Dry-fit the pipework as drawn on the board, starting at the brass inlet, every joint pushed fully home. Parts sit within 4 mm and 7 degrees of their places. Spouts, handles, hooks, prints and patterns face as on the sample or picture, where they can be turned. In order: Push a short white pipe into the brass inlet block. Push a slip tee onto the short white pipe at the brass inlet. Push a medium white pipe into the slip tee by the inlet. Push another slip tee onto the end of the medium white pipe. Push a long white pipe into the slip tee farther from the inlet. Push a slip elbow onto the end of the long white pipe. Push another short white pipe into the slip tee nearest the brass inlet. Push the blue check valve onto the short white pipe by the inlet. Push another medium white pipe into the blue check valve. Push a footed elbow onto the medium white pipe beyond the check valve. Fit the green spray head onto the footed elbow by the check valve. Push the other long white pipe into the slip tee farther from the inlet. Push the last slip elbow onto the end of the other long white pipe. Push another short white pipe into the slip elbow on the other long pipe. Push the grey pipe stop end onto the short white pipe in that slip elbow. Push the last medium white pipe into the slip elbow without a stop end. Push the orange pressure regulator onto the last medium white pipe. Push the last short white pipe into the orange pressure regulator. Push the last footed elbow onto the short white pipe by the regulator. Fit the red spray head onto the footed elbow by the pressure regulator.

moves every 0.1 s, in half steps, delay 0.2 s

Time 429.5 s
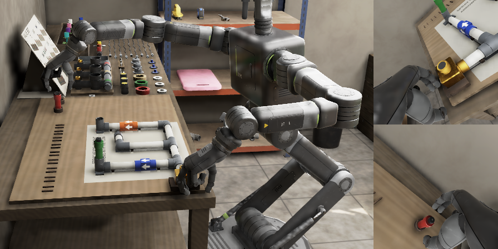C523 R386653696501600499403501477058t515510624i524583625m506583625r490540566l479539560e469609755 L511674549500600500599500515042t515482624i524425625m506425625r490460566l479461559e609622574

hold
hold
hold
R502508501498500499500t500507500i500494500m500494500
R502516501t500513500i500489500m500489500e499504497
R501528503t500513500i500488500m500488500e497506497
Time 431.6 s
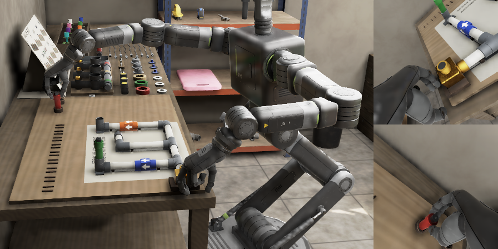C523 R384660696500600499402500480017t513532623i524565626m509563626r491540559l479540554e469612752 L511674549500600500599500515042t515482624i524425625m506425625r490460566l479461559e609622574

R504474501t504507498i498491497m500498499r500501498l500501498
R506478500500498500500m501500500r500501498
R517478489500494500500t501514496i498488496m500499499l500501499
R531472475500490500500t502522493i498484495m500495498r499502500
R550472459500484500500t503530488i497480493m499490496
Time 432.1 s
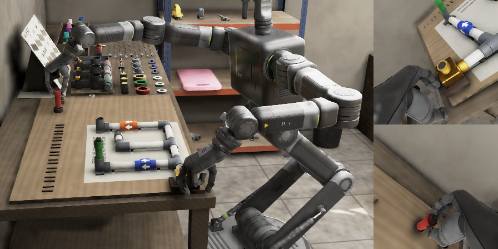C523 R385655695500600499402500479019t517529624i524565626m506560624r490541556l478541551e470610751 L511673549500600500599500515042t515482624i524425625m506425625r490460566l479461559e610622574

R563476447500480500500t503532487i497478492m499489495r500501500
R570482439500478500500t503532487i496477492m499489495e504484506
R573486435498476499500e503484499
R576486432498476499500t504529488i495478492m500491496e503486493
R576486434500476500500t503524491i496482494m500493497e503488486
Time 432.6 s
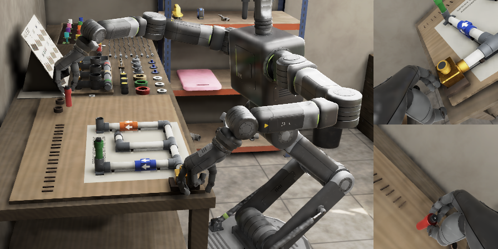C523 R399650682500600500407500464016t516531624i525565626m505559624r490543556l478542551e470606754 L511674549500600500599500515042t515482624i524425625m506425625r490460566l479461559e610622574

R574486434500476500500t503520493i497484494m501496498e503492480
R573488435500476500500t502515496i498486496m501498500e503494475
R573486435500476500500t501513496i498487496m501499500e505492474
R569488440500478500500t501512497i498486496m500499500e505492470
R560488448500480500500t501511497i498488497m500500499e505494470
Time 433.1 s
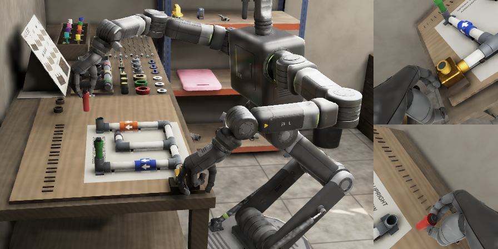C523 R418647664500600500417500444017t516530624i524566626m506559625r490543556l478542551e471603751 L511673549499600500599501515042t515482624i524425625m506425625r490460566l479461559e609622574

R547492460499484497500t501512497i497486496e505496476
R530498477498490499500
R514506492t502515496i497485495m500498500
R504506500t502518494m500497499
Rt502520494i498484495m500496499
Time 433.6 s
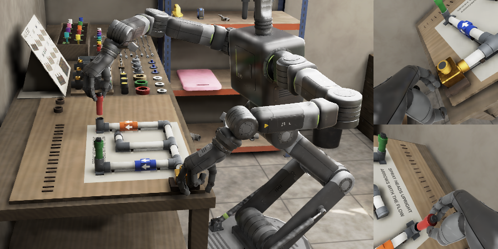C523 R430646653500600500425500433018t515529624i524565626m506560624r490543556l478542551e472601745 L511673549499600500599501515042t515482624i524425625m506425625r490460566l479461559e609622574

Rm500497499
Ri497484494
Rt503519494
R500502506498500499500
R499506508496500499500
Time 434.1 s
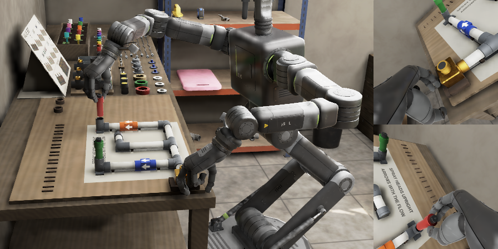C523 R430646652500600499425500433017t515530624i524565626m506560625r490543556l478542551e472602745 L511674549500600500599500515042t515482624i524425625m506425625r490460566l479461559e609622574

R497508509494500500500
R497504509t503521493i498483494m500496499
R500504506496500499500
R500502504
R500504504
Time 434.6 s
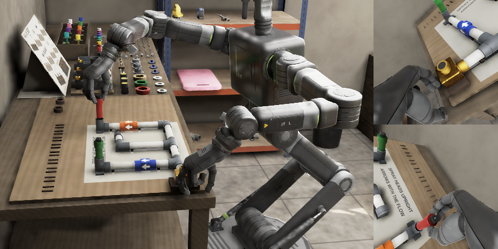C523 R429648654500600496425498433017t515530624i524565626m506559625r490543556l478542551e471603748 L511673549500600500599500515042t515482624i524425625m506425625r490460566l479461559e609622574

R500506504
R501510503t503520493
R501512503
R501520503
R501528503500500500500t504522493i497482494m500496498
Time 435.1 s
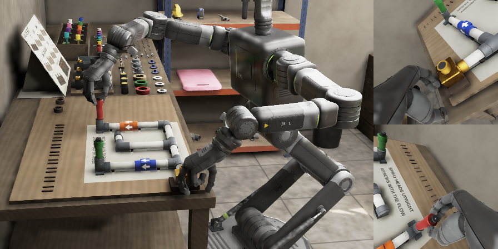C523 R429650654501600495425497433017t515530624i524565626m506559625r490543556l478542551e471605748 L511673549499600500599501515042t515482624i524425625m506425625r490460566l479461559e609622574

R504534501t505525491i497481493m500494498
R504542501t506528489i496480492m500493497
R502538501t507524490m499491495
R501522503t499487505i501508503m500507502r500497510l501497509
R503514503i502507503
